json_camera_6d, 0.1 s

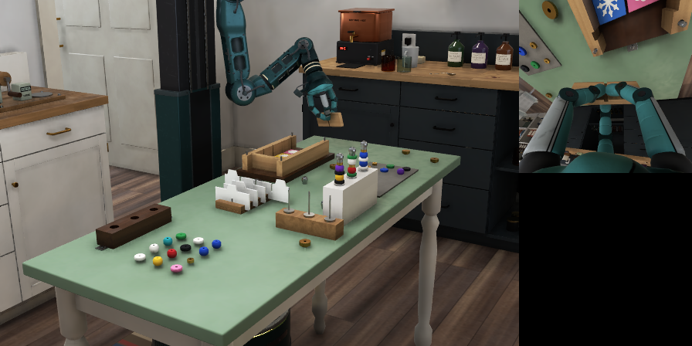R 232 -195 2269, 30 90 32, -12 -30 95, 7, tips 0 -8 151, 8 4 150, -17 10 152. Base. Camera 644, -2 -95 -30
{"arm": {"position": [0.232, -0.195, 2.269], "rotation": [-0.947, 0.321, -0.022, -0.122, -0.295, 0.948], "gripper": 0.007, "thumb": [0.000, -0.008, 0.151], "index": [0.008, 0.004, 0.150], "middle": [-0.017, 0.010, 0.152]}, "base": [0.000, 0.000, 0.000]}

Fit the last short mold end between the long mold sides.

{"arm": {"position": [0.179, -0.181, 2.258], "rotation": [-0.958, 0.217, -0.187, -0.249, -0.310, 0.918], "gripper": 0.000, "thumb": [-0.002, -0.001, 0.147], "index": [0.000, 0.006, 0.147], "middle": [0.001, -0.003, 0.140]}, "base": [0.000, 0.000, 0.000]}
